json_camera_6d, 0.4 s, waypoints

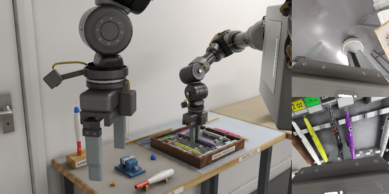R 209 181 1372, 1 97 26, 76 -17 63, 16. L -62 99 539, 0 97 26, 22 -25 94, 110. Camera 571, 0 -97 -26
{"right": {"position": [0.209, 0.181, 1.372], "rotation": [-0.656, -0.190, 0.731, 0.755, -0.172, 0.633], "gripper": 0.016}, "left": {"position": [-0.062, 0.099, 0.539], "rotation": [-0.975, -0.054, 0.214, 0.221, -0.251, 0.942], "gripper": 0.110}}

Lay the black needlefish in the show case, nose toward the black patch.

{"right": {"position": [0.209, 0.191, 1.375], "rotation": [-0.648, -0.192, 0.737, 0.761, -0.169, 0.626], "gripper": 0.031}, "left": {"position": [-0.062, 0.099, 0.539], "rotation": [-0.975, -0.054, 0.213, 0.220, -0.251, 0.943], "gripper": 0.110}}
